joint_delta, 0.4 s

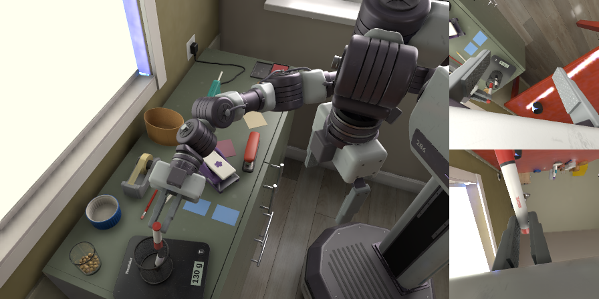R joints 78 16 -56 49 -38 12 46, 807 16 243, 56 80 -22, -83 53 -17, 15. L joints 149 -5 -146 63 -84 77 129, 515 102 410, 0 0 -100, 0 100 0, 104. Torso joints 641. Camera 764 366 871, -18 -63 -75, -96 26 1

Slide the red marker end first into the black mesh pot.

R459491488448534550453485
